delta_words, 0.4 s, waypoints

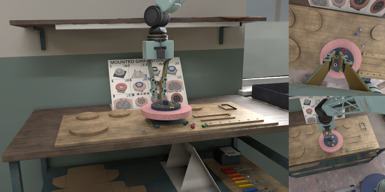R 56 253 1168, 0 100 1, 98 0 21, 15. Base. Camera 381, -1 21 98, 100 3 0

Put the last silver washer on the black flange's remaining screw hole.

R down 6 close 6 B500500500
